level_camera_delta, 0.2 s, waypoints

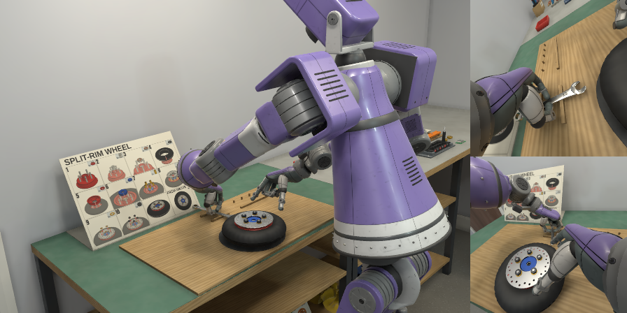R 71 609 1394, -46 76 -45, -70 0 72, 72, tips 15 -12 123, 15 105 124, 6 43 74, -10 40 66. L -101 692 1506, 1 100 0, -44 0 -90, 3, tips 18 -33 107, 19 -57 109, 6 -45 63, -10 -43 56. Base. Camera 709, -1 31 95, 100 5 0

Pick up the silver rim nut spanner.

R500500500500500500501t500500500i500501500m500500499r500500499 L501502501501500501497t501491495i501509495m500500500r500500500 B500500500
